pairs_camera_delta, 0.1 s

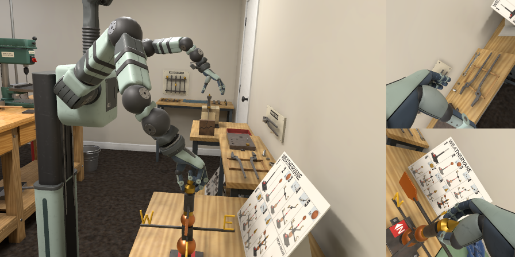R -8 155 815, -7 97 23, 98 2 19, 22, tips 12 21 104, 21 55 105, 5 55 105, -8 34 50. L 98 -182 1534, -6 97 23, -98 -11 19, 81, tips 13 10 103, 18 -89 104, 3 -89 105, -11 -90 102. Base. Camera 582, 5 -97 -23

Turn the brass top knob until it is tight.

R: position x=-2 y=+1 z=+2 rotation rx=-1.3 ry=+24.7 rz=+6.4 grip=-15 thumb thumb_x=+4 thumb_y=+20 thumb_z=-6 index index_x=-2 index_y=-9 index_z=-3 middle middle_x=+0 middle_y=-12 middle_z=-5 ring ring_x=+0 ring_y=+0 ring_z=-1 | L: position x=+0 y=+0 z=+1 | base forward=+0 left=+0 turn_left=+0.0
